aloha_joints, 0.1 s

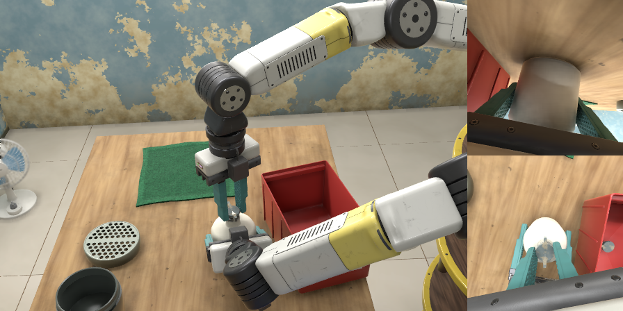R joints -16 69 13 39 -22 77 -95, 765 82 132, 0 0 -100, -85 -53 0, 29. L joints 28 74 30 63 27 55 -116, 767 71 45, 15 -85 -50, 98 17 0, 89. Camera 723 835 797, 3 -81 -58, -100 0 -6
[0.491, 1.289, 0.524, 1.095, 0.470, 0.966, -2.021, 0.81, -0.272, 1.197, 0.235, 0.684, -0.376, 1.338, -1.666, 0.26]

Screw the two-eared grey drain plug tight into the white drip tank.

[0.493, 1.290, 0.525, 1.098, 0.471, 0.962, -2.024, 0.75, -0.300, 1.201, 0.162, 0.667, -0.313, 1.346, -1.228, 0.00]
